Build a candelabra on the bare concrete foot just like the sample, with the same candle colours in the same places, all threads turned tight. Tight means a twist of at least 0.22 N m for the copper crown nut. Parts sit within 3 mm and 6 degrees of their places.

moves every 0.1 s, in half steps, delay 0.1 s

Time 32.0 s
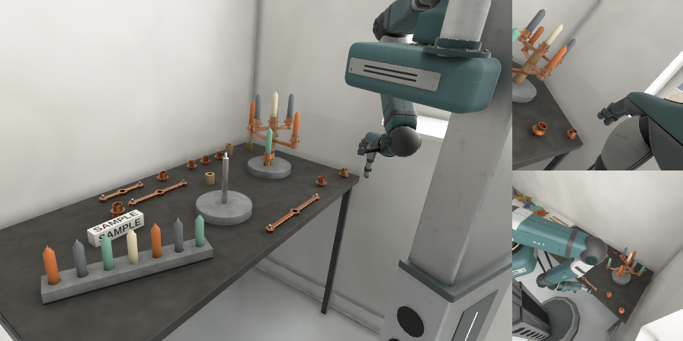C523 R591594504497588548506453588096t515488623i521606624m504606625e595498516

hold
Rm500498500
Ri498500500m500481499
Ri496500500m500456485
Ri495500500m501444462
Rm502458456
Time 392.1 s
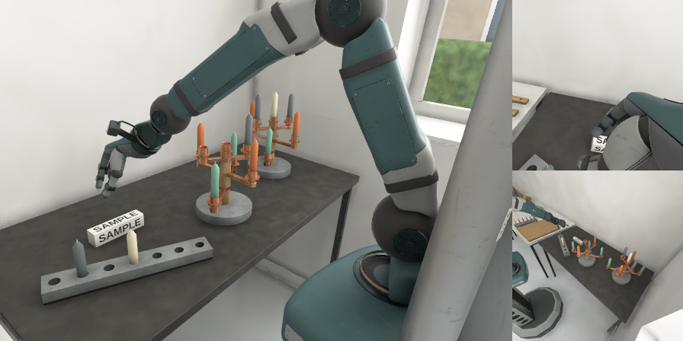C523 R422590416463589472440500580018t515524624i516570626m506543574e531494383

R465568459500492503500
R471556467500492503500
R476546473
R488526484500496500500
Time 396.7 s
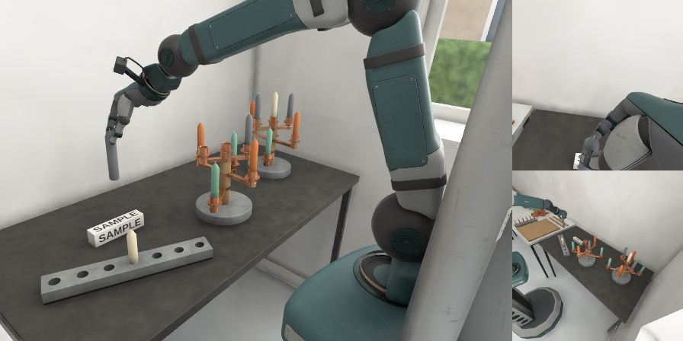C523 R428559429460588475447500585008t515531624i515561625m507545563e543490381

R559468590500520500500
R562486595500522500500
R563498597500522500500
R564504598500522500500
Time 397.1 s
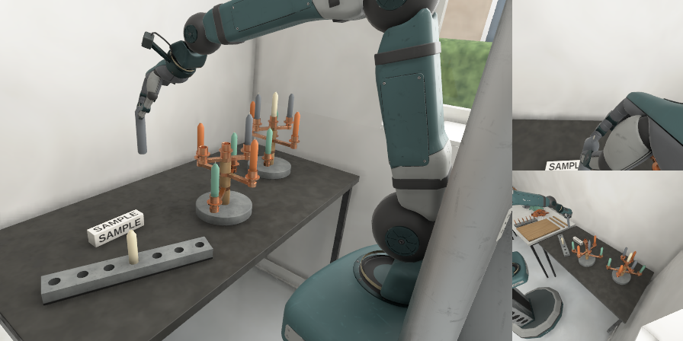C523 R439551446457588481460500592008t515531624i515561625m507545563e548489382

R564510598501522499500
R564514598501522499500
R564518595500520500500
R560520591500520500500
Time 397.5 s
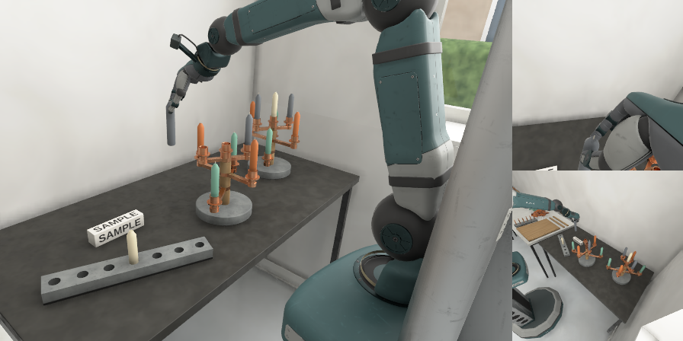C523 R452553466454588488475500597008t515531624i515561625m507545563e549489386

R555520582500518500500
R549520572501514499500
R541516557501512499500
R532512544500510500500
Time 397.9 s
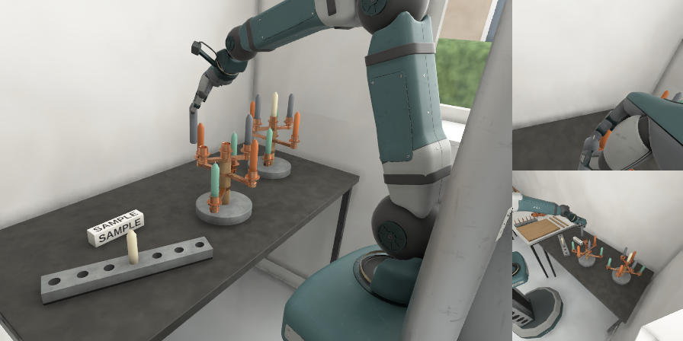C523 R463557483453588494488500599008t515531624i515561625m507545563e548491392

R520508525
hold
hold
R501498501
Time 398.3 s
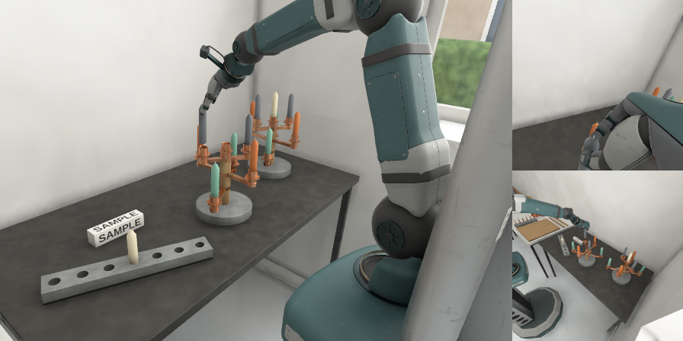C523 R467559489453588496492500600008t515531624i515561625m507545563e548491394

hold
R501504501
R501508501
R501512501
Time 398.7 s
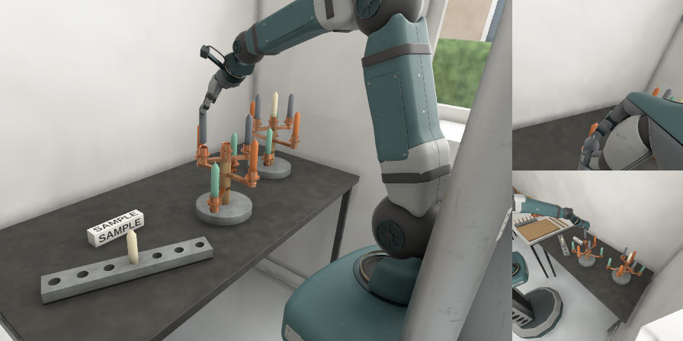C523 R467559489453588496492500600008t515531624i515561625m507545563e548491394

R500512500
R501512499500500500500
R501512499
R500512500
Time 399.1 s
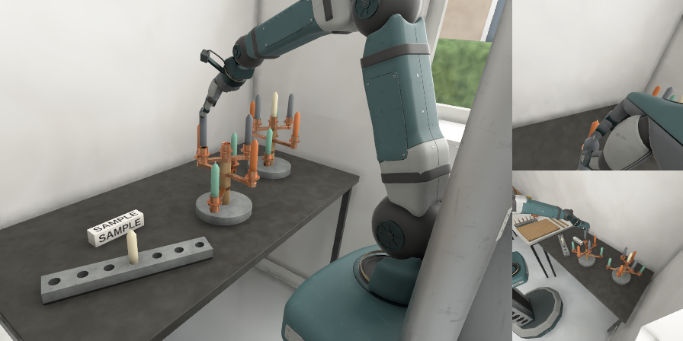C523 R467561489453588496492500600008t515531624i515561625m507545563e547492395

R499512501
R500512500
R501512501
R501510501
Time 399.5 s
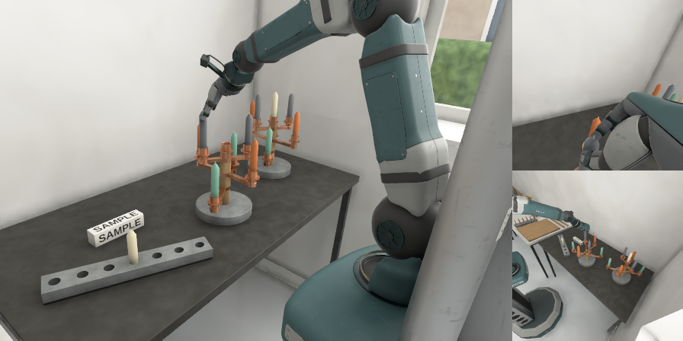C523 R467564489453588496492500600008t515531624i515561625m507545563e547492395

R500510500
R500512500
R500512500
hold
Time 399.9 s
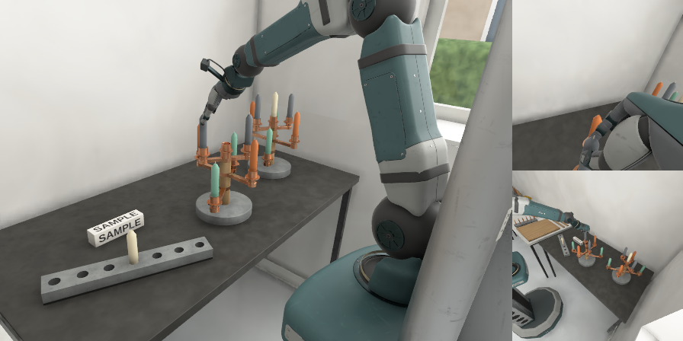C523 R467567490453588496492500600008t515531624i515561625m507545563e546492396

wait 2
Rt501506499i501495499
R500498500t501500500i500499500
Rt500498500i500502500
R500496500t500496500i500504500
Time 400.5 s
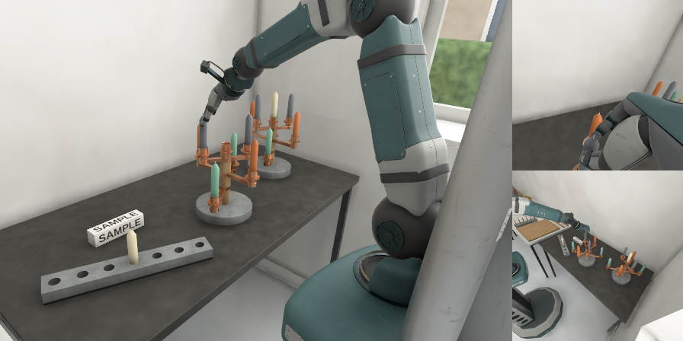C523 R467567490453588496492500600008t515530624i515562626m507545563e546492396

R500494500t500494500i500508500m500500502
R500488500t500494500m500497504
R500462500t500497500i500504500m500499509
R499438496m500499507
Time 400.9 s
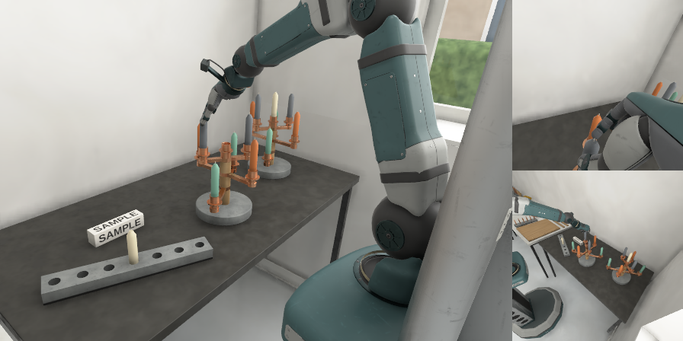C523 R467566490453588496492500600016t515525624i515568626m507545564e547492396

R488440465500494500500m499501506
R471460432500488500500
R461480409500484500500m500500502
R459494400500482500500m500500502
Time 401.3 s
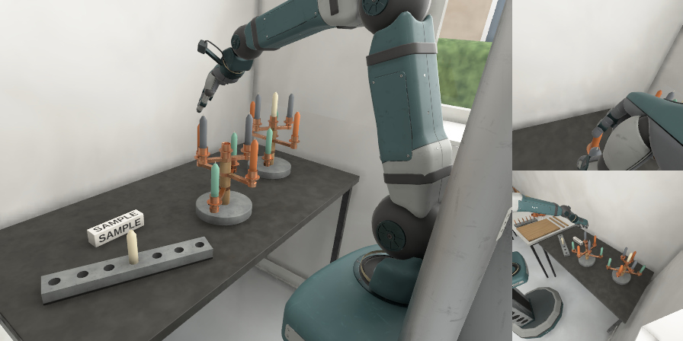C523 R465556485453588495490500599018t515523624i515570626m506543572e549490390

R457500399500480500500
R454500398500480500500
R453504397500480500500
R456512397499478499500
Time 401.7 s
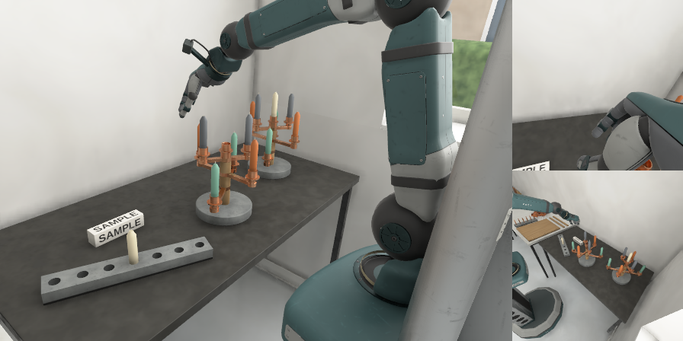C523 R456554462454588489475499597018t515523624i515570626m506543574e553488382

R458530403499480499500
R459550410499482501500
R466570423499484501500
R472584436500486500500
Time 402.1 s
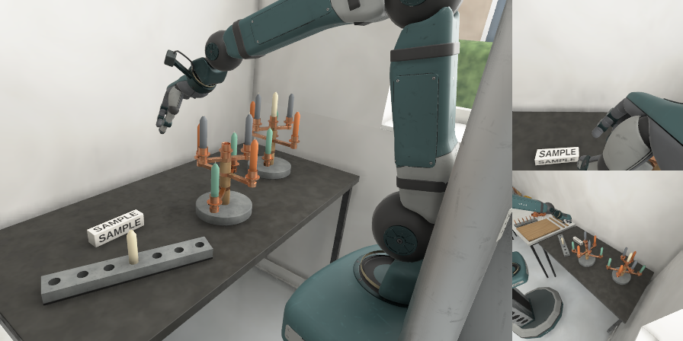C523 R449559445457588483462500593018t515523624i515570626m506543574e553487379

R476594446500488500500
R477598453500490500500
R480600456500490500500
R482598459500492500500
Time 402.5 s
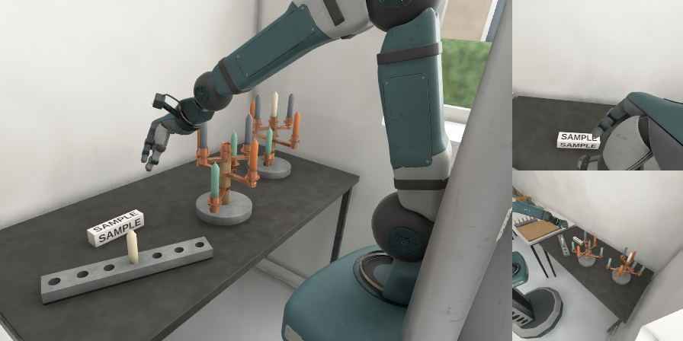C523 R443576432458588478453500588018t515523624i515570626m506543574e546489381

R485590462499492501500
R488580465500494500500
R489566470500494500500
R491552478500496500500
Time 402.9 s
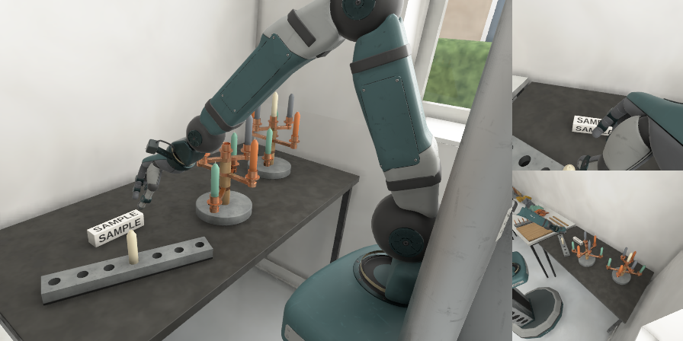C523 R440598423460588475448500585018t515523624i515570626m506543574e536493385

R494528487
R497510494
R501500499500500500500
hold
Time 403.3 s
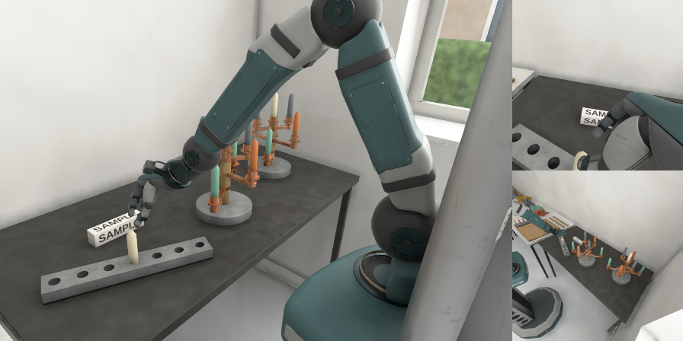C523 R438605420460588474446500584018t515523624i515570626m506543574e531495386

hold
R500500500
R495510497500498500500
R489526491
R486540491500498500500
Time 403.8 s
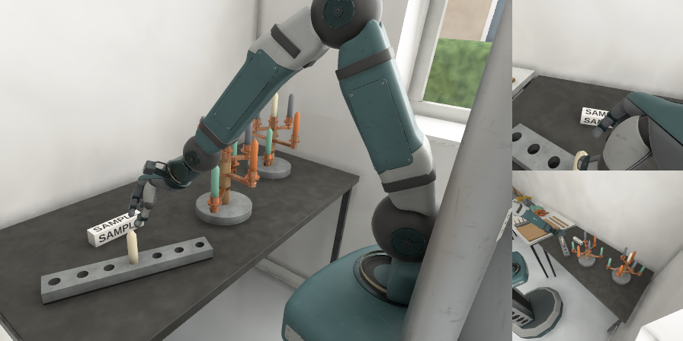C523 R438606420461588474445500584018t515523624i515570626m506543574e530495386

R492544494500498500500
R499540499
R501532499
R501522501
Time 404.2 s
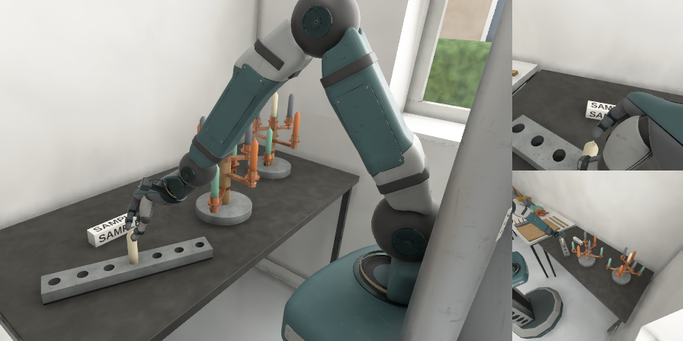C523 R436615418461588474444500583018t515523624i515570626m506543574e524499388

hold
R500502500
hold
Rt500505500i500494500
hold
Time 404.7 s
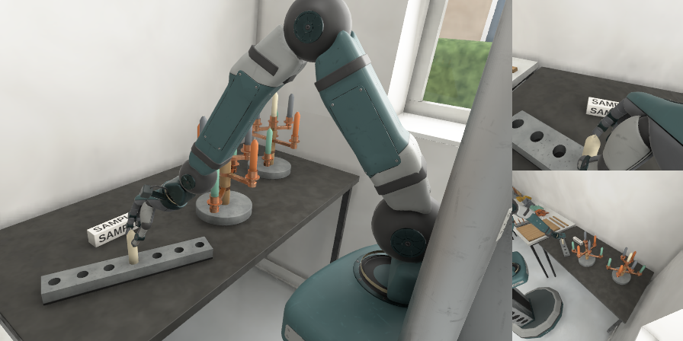C523 R436617418461588474444500583018t515523624i515570626m506543574e522501389

Ri500494499
Rt500504500i500493499
Rt500504500i500494500
Ri500496500
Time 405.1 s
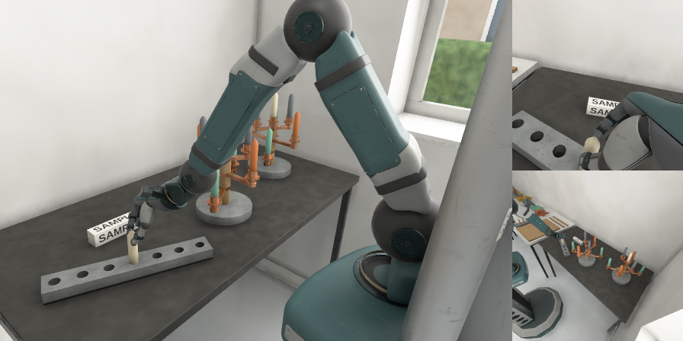C523 R436617418461588474444500583010t515528624i516563625m506543574e522501389

Rt500503499i500498499
Rt500507498i501494497m500500497
Rt501511496i502490496
Rt501511497m500500497
